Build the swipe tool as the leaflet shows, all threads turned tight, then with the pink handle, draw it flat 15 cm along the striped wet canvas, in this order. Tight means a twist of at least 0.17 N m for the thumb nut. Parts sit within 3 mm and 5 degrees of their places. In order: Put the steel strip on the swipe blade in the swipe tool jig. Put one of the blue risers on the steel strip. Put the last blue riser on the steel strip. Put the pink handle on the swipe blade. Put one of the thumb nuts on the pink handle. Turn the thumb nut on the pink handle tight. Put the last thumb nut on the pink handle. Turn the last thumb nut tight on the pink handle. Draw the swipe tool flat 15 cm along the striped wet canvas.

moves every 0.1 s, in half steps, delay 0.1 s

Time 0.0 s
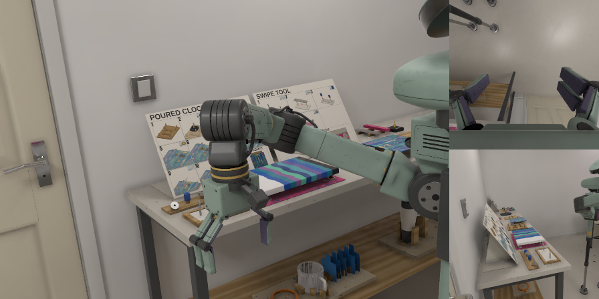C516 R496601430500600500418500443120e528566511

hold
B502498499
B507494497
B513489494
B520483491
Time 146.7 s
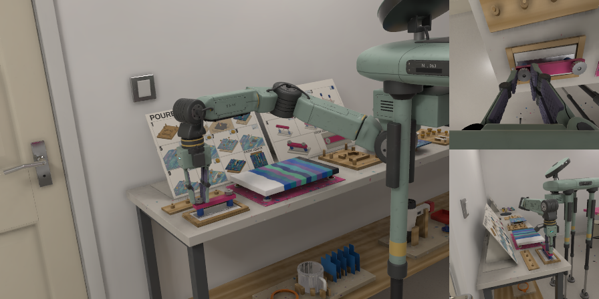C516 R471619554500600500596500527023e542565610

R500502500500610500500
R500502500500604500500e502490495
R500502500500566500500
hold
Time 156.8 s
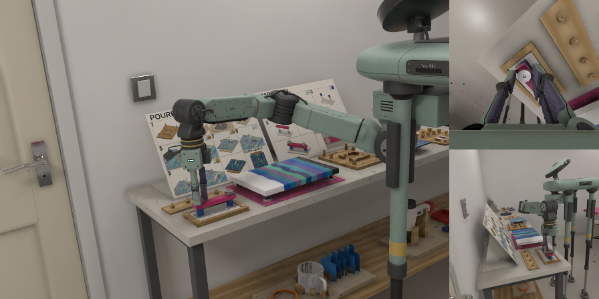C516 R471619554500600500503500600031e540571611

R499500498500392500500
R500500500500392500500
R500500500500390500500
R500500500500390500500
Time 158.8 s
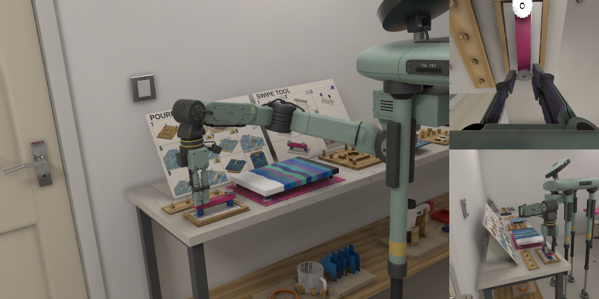C516 R471619554500600500547500412031e538579611

hold
hold
hold
hold
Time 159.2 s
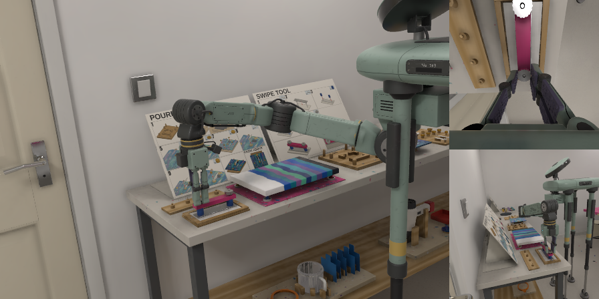C516 R471619554500600500548500412024e538579611

hold
hold
hold
hold
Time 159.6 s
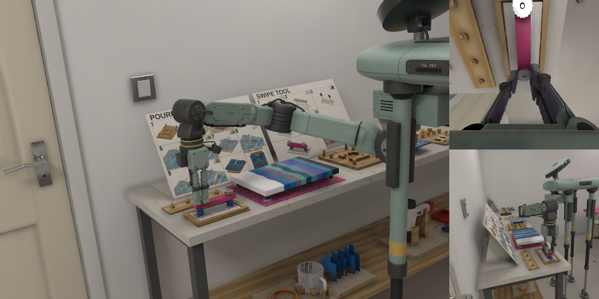C516 R471619554500600500548500412023e538579611

hold
R502500499500544500500
R502500499500586500500
R500500500500602500500
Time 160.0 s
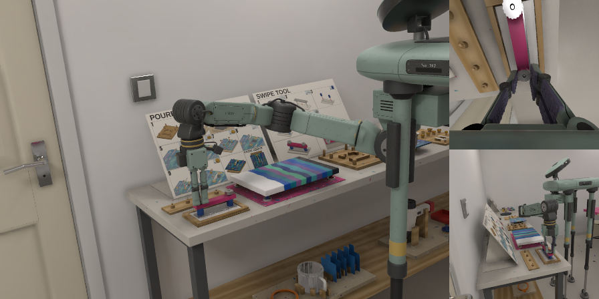C516 R471619554500600500528500404023e538578611

R500500500500606500500
R500500500500606500500
R500500500500604500500
R500500500500604500500
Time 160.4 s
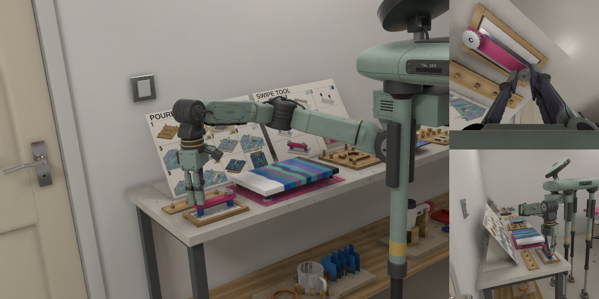C516 R471619554500600500453500412023e539576611

R500500500500604500500
R500500500500602500500
R498500501500604500500
R498500501500606500500
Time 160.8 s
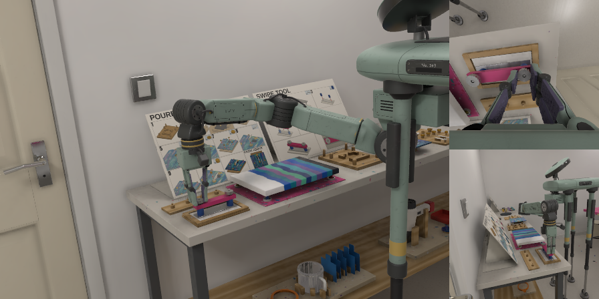C516 R471619554500600500405500469023e539574611

R500502500500606500500
R499502498500604500500
R500502500500598500500
R500500500500570500500
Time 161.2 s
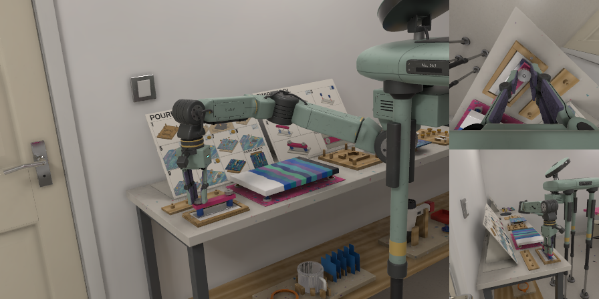C516 R471619554500600500411500545023e540572611

R500500500500542500500
R500500500500526500500
R500500500500522500500
R500500500500522500500
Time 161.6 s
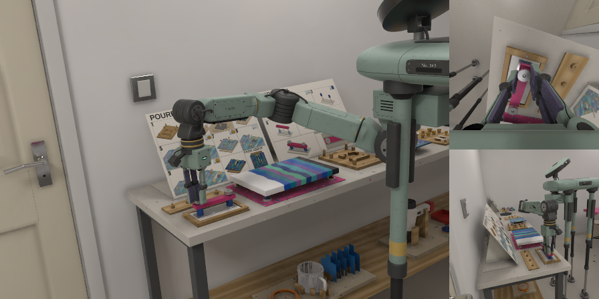C516 R471619554500600500429500571023e540570611

R500500500500524500500
R500500500500524500500
R500500500500524500500
R500500500500524500500
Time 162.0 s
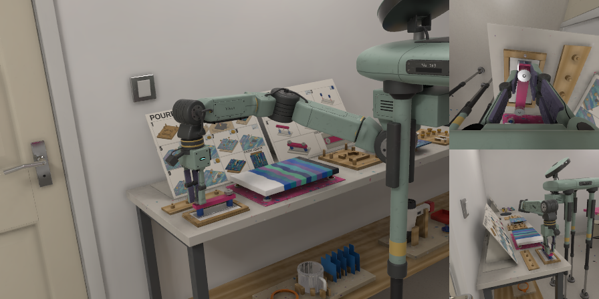C516 R471619554500600500443500582023e541569611

R500500500500522500500
R500500500500524500500
R500500500500524500500
R500500500500524500500
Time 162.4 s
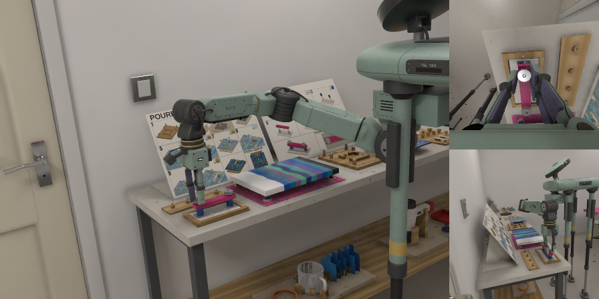C516 R471619554500600500458500591023e541569610

R500500500500522500500
R500500500500518500500
R499500498500512500500
R499500498500508500500
